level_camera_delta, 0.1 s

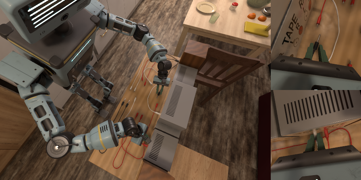R 51 799 58, 45 87 -21, -42 0 -91, 10. L 159 827 384, -9 84 -54, -95 10 31, 18. Base. Camera 844, -2 90 44, 100 2 0

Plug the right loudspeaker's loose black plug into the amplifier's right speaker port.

R499499500500500500490 L492503503506509506501 B500500500
